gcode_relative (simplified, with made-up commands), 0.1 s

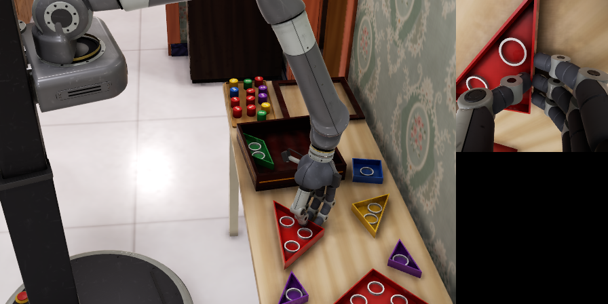R 537 -259 712, -19 -9 -98, 88 43 -21, 0, tips 0 -11 175, 30 9 177, 0 9 177, -30 9 177. Base. Camera -97 -1288 1814, 30 74 -60, 93 -38 0

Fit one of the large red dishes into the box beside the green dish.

G91 G1 X3.5 Y7.3 Z18.5 A0.0 B0.0 C-2.5 S0.0
